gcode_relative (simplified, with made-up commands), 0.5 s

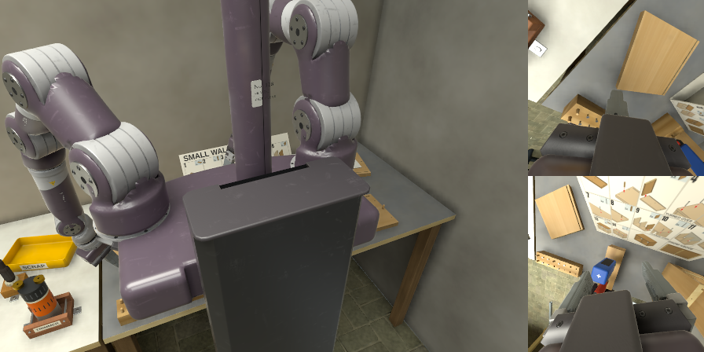R 402 -89 1080, 11 22 -97, 48 -87 -14, 90. L 336 321 901, 15 -24 -96, 60 -75 28, 0. Base. Camera -435 144 1659, 77 -29 -57, -37 -93 -2

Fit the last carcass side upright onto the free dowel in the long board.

T1 G91 G1 X0.8 Y-7.1 Z-1.0 A0.4 B0.1 C0.0 S90.3
T2 G91 G1 X0.7 Y-6.0 Z1.8 A0.4 B0.1 C0.0 S0.1
M100 (base) 0.5 -2.8 0.0
